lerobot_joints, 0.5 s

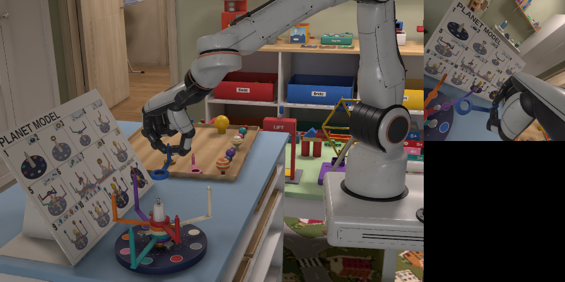R joints -37 4 110 -66 71 62, 556 199 158, 1 -15 -99, 91 -42 8, 0, tips 24 52 154, 26 77 156, 9 64 89, -14 61 80, -31 59 72. Torso joints 358. Base. Camera 268 1311 590, 16 -93 -33, -99 -16 -2
{"j1.pos": -37.1, "j2.pos": 3.8, "j3.pos": 109.9, "j4.pos": -66.4, "j5.pos": 70.8, "j6.pos": 62.1, "grip.pos": 0, "thumb_x.pos": 24.3, "thumb_y.pos": 52.4, "thumb_z.pos": 153.6, "index_x.pos": 26.2, "index_y.pos": 77.3, "index_z.pos": 156.0, "middle_x.pos": 9.1, "middle_y.pos": 64.1, "middle_z.pos": 89.1, "ring_x.pos": -14.3, "ring_y.pos": 61.3, "ring_z.pos": 79.7, "little_x.pos": -31.2, "little_y.pos": 59.3, "little_z.pos": 72.4, "t1.pos": 358.2, "forward.pos": 0.0, "left.pos": 0.0, "turn_left.pos": 0.0}

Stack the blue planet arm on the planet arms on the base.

{"j1.pos": -46.0, "j2.pos": 11.8, "j3.pos": 100.0, "j4.pos": -68.0, "j5.pos": 84.0, "j6.pos": 64.8, "grip.pos": 0, "thumb_x.pos": 25.3, "thumb_y.pos": 60.7, "thumb_z.pos": 150.1, "index_x.pos": 28.4, "index_y.pos": 68.8, "index_z.pos": 151.7, "middle_x.pos": 9.1, "middle_y.pos": 64.2, "middle_z.pos": 89.0, "ring_x.pos": -14.5, "ring_y.pos": 61.7, "ring_z.pos": 79.3, "little_x.pos": -30.4, "little_y.pos": 58.9, "little_z.pos": 72.4, "t1.pos": 358.2, "forward.pos": 0.0, "left.pos": 0.0, "turn_left.pos": 0.0}
